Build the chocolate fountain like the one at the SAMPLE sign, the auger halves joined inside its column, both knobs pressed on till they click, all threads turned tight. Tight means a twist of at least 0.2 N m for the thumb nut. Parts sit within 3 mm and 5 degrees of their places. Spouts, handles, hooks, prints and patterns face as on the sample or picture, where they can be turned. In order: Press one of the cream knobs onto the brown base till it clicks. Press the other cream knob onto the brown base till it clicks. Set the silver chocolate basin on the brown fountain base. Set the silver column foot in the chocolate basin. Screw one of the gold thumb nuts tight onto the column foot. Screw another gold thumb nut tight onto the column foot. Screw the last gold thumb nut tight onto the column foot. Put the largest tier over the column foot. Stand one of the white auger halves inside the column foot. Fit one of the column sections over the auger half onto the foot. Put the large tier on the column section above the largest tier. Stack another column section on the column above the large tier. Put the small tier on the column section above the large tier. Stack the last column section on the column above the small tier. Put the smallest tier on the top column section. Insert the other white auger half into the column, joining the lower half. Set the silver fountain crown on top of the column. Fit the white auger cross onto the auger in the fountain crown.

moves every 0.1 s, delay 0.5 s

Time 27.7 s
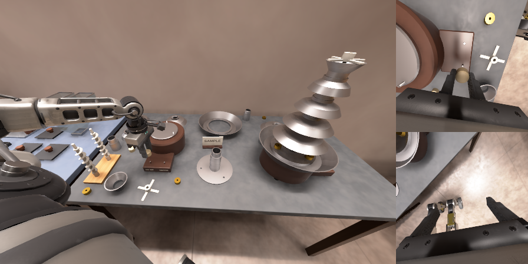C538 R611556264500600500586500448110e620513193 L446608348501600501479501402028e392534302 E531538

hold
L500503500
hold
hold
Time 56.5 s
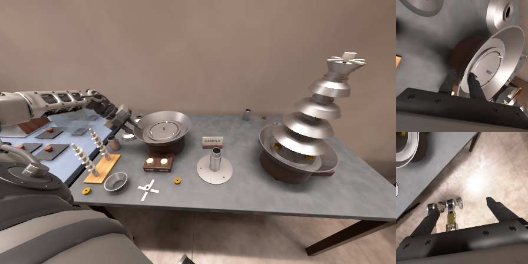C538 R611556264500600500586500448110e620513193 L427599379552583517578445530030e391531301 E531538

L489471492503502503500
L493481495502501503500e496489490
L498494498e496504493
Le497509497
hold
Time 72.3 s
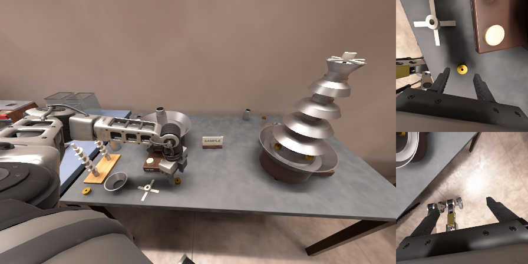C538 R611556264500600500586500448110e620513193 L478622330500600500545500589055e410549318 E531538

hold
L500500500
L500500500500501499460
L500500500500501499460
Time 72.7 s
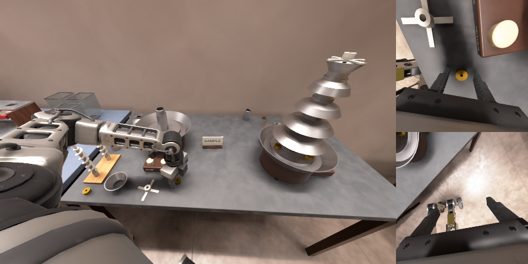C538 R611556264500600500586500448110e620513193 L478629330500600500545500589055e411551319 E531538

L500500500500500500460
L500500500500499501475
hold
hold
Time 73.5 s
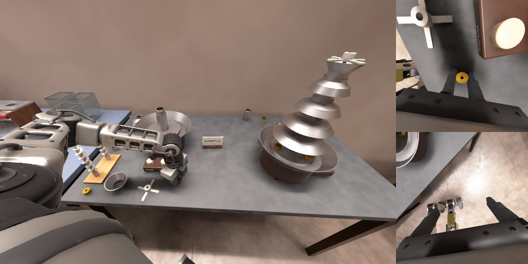C538 R611556264500600500586500448110e620513193 L478629330500600500545500589025e411551318 E531538

L497463505500496500500
L495455508500492500500
L490453511500488500500
L485453513500486500500
L484455519500486500500
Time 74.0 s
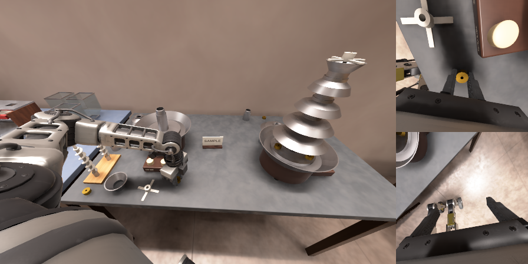C538 R611556264500600500586500448110e620513193 L478624330500600500544499590025e409549318 E531538

L485458526499486500500
L489465534499487500500
L493472542500489500500
L497480547500491500500
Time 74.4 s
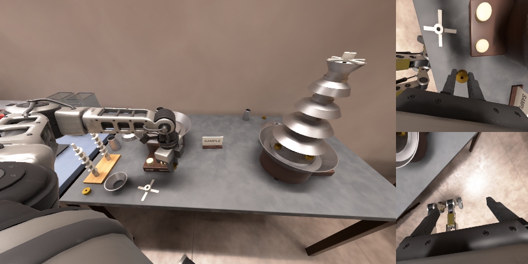C538 R611556264500600500586500448110e620513193 L474604335501600501529499596025e404542315 E531538

L499487550501492500500e521498517
L501497552501493501500
L503506550501494501500
L503514538501495500500
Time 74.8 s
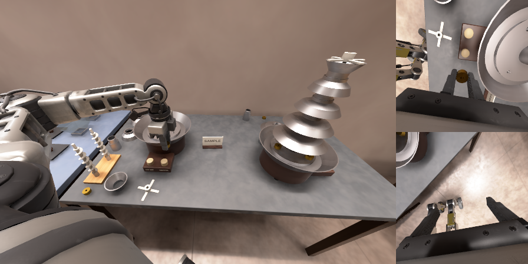C538 R611556264500600500586500449110e620513193 L468587352501600500508500600025e404539316 E531538

L502516526501496500500
L501512513
L501505504501499500500
hold
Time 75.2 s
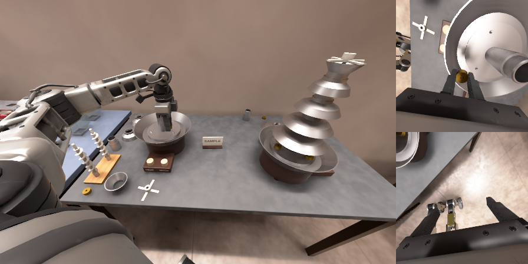C538 R611556264500600500586500448110e620513193 L469587374501600499498501600025e415539324 E531538

hold
L500509499
L499518499500500501500
L499519500
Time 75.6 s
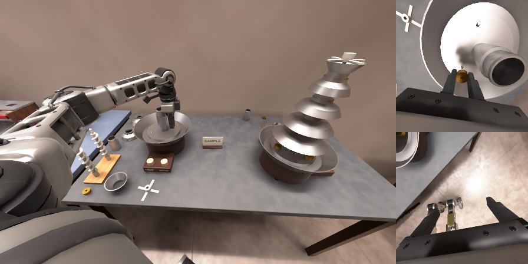C538 R611556264500600500586500448110e620513193 L469590378501600500494500600025e420541326 E531538

L500514500
L500511500
L500508500
L500505500
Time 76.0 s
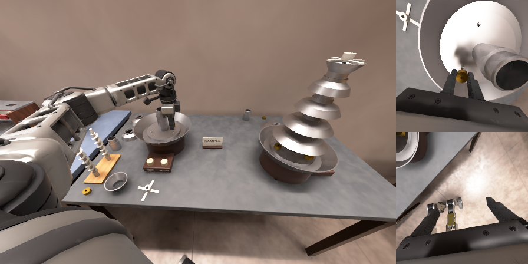C538 R611556264500600500586500448110e620513193 L469595378500600500494500600025e419542326 E531538

hold
hold
L500502500500518500500
L500501500500536500500
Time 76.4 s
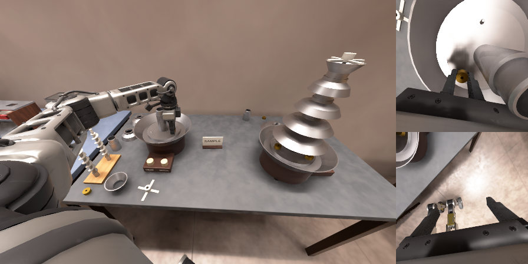C538 R611556264500600500586500448110e620513193 L469600378500600500494500600024e420544326 E531538

L500501499500541500500
L500501499500539500510
L500501499500524500505
L500501499500508500500
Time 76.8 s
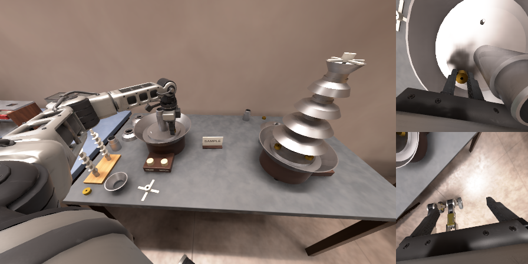C538 R611556264500600500586500449110e620513193 L469600379500600500513500599024e420544326 E531538

L498500498
L498500496
L502500493
L507500491
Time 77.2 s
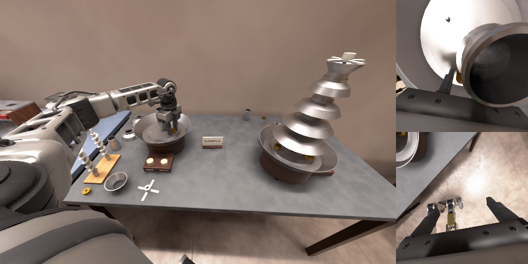C538 R611556264500600500586500448110e620513193 L469600378500600500554500584029e419544326 E531538

L509500496
L506500504
L494499512
L482500514
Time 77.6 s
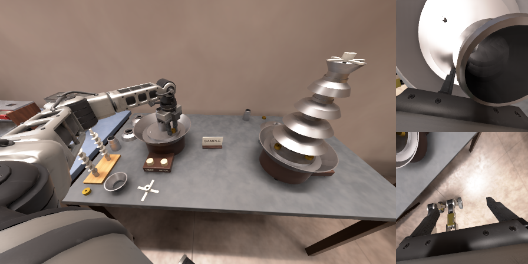C538 R611556264500600500586500448110e620513193 L470600377500600501555499584030e419544325 E531538

L483499508
L491499496
L506500487
L517500484
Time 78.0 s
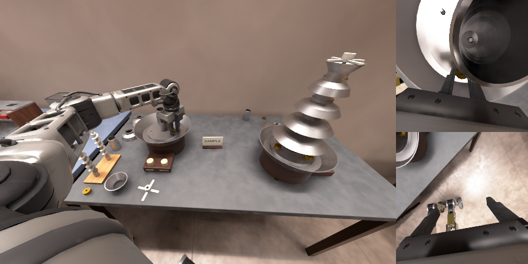C538 R611556264500600500586500449110e620513193 L469600379500600499555501584030e421544327 E531538

L517500490
L508500501
L494500512
L483500514
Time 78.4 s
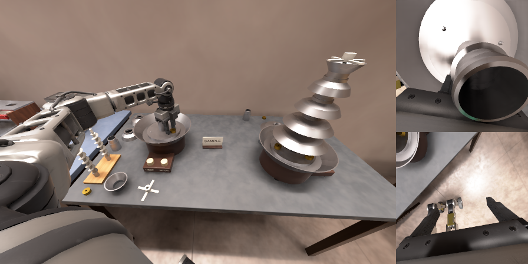C538 R611556264500600500586500449110e620513193 L467600379500600501554499584030e418544325 E531538

L483500507
L491500496
L506500487e495497498
L517500484e501497501
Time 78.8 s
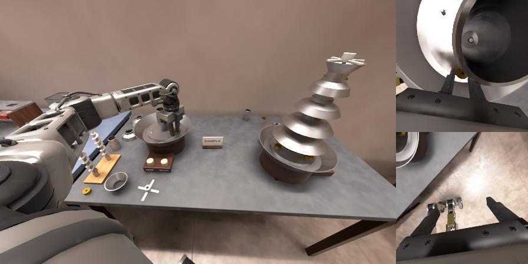C538 R611556264500600500586500448110e620513193 L471600378500600499555501584030e421544326 E531538

L516500490
L508500502
L494500512
L483500514
